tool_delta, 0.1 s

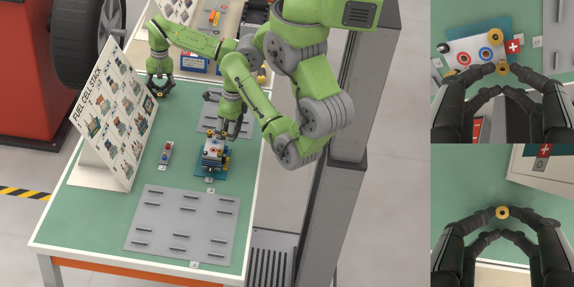R -132 1282 1668, -1 100 -1, -99 -1 -10, 15, tips 18 -15 147, 18 16 147, -18 6 143, -18 -8 144. L 101 1203 1361, 0 100 0, 38 0 93, 19, tips 19 18 146, 18 -18 147, -18 -8 143, -18 8 143. Base. Camera 1296, 3 67 74, 100 -5 0

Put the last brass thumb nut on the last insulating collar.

R500500500500500500485t500508497i500488496m500499500r500501500 L502509500500500440502t500501499i500499499m500498500r500502500 B500500500
